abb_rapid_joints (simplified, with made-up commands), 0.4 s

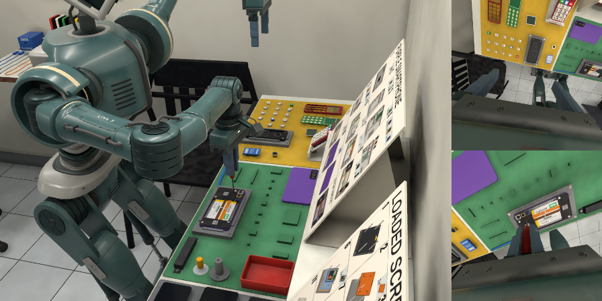R joints 90 24 -93 111 -92 87 -82, 377 -37 107, 1 0 -100, -19 -98 0, 14. L joints -12 123 30 109 126 -92 32, 365 337 320, 0 0 -100, 0 -100 0, 110. Torso joints 361. Base. Camera 698 -992 759, -28 81 -51, 95 29 -7
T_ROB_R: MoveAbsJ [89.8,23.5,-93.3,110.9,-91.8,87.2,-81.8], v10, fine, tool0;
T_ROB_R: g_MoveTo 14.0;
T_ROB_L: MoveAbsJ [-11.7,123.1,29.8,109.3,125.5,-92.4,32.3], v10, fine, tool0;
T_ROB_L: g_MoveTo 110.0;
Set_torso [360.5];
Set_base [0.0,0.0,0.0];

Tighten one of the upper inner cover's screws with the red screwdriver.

T_ROB_R: MoveAbsJ [89.8,21.2,-93.4,109.3,-91.4,86.9,-128.8], v40, fine, tool0;
T_ROB_R: g_MoveTo 0.0;
T_ROB_L: MoveAbsJ [-11.7,123.0,29.8,109.4,125.5,-92.4,32.4], v10, fine, tool0;
Set_base [-0.1,0.0,0.0];
